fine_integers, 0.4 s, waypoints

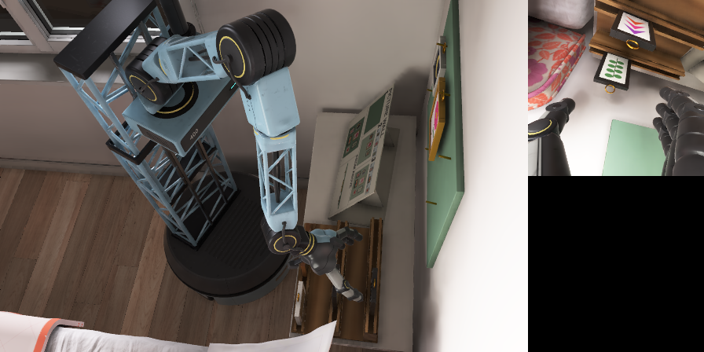R 704 -114 322, 54 28 -79, -59 79 -13, 141, tips 0 -83 176, 30 81 178, 0 81 178, -30 81 179. Camera 927 -529 1674, -37 34 -86, 82 55 -14
70445,-11410,32166,-8395,23454,1060,14072,0,-8283,17564,3034,8130,17818,0,8119,17828,-3034,8148,17855

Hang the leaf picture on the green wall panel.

70465,-13129,29006,-8396,23387,1000,14085,0,-8190,17559,3034,8078,17824,0,8015,17832,-3034,8103,17851
